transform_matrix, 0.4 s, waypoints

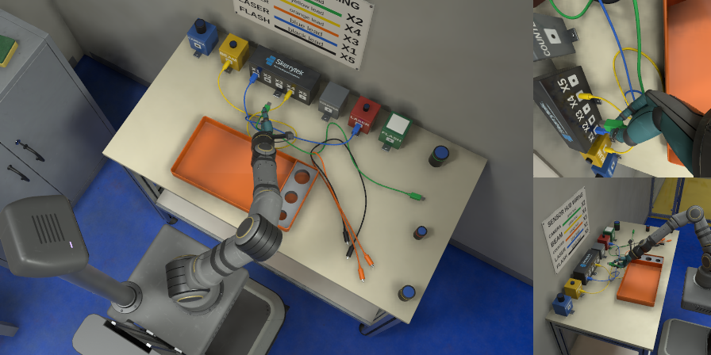R 600 92 92, 83 56 0, 0 -1 -100, 4, tips 11 27 104, 13 50 106, 5 38 53. Base. Camera -28 -335 1619, 28 20 -94, 50 -86 -3
matrix: 0.556 0.001 0.831 0.600 -0.831 -0.006 0.556 0.092 0.005 -1.000 -0.003 0.092; gripper: 0.004; thumb: 0.011 0.027 0.104; index: 0.013 0.050 0.106; middle: 0.005 0.038 0.053
base: 0.000 0.000 0.000

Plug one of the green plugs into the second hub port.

matrix: 0.556 0.001 0.831 0.601 -0.831 -0.004 0.556 0.092 0.004 -1.000 -0.002 0.092; gripper: 0.000; thumb: 0.014 0.040 0.101; index: 0.015 0.036 0.101
base: -0.003 0.061 0.000
